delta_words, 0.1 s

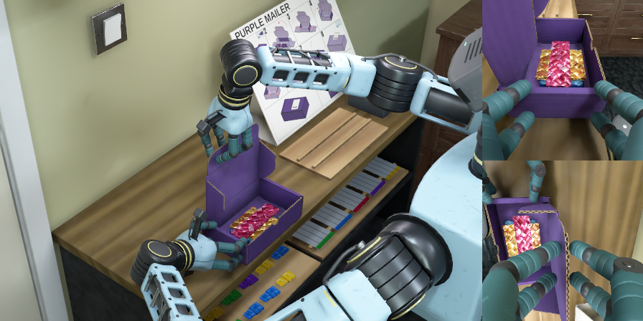R -32 872 1176, -16 98 13, -76 -20 61, 6, tips 18 -8 131, 19 14 131, -19 14 131, -19 -14 131. L -28 1028 1081, 56 43 71, 79 0 -61, 60, tips 18 38 131, 19 -38 131, -19 -38 131, -19 38 131. Base. Camera 1879, 0 61 80, 100 -1 0

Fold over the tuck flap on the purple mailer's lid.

R right 12 down 5 near 10 tipaway 9 tipleft 11 close 2t500504500i500501500m500501500r500500500 L right 1 down 10 near 1 tipnear 1 tipleft 1 open 6t498504501i500499501r500501500 B500500500
